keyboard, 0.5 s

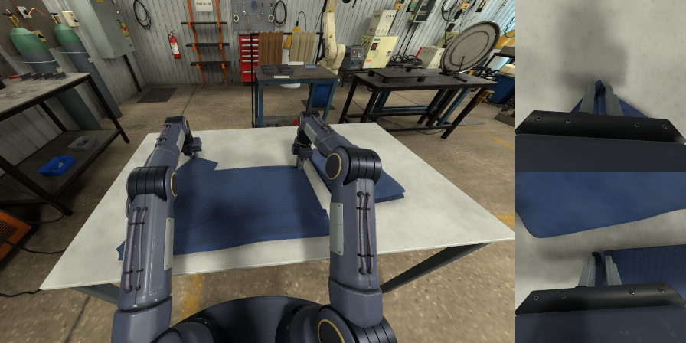R 195 523 602, 0 100 0, 13 0 -99, 16. L -311 521 671, -5 93 38, 99 0 13, 16. Base. Camera 1338, 0 68 73, 100 0 0

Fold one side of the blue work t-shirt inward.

R> s4 x10 L> x11
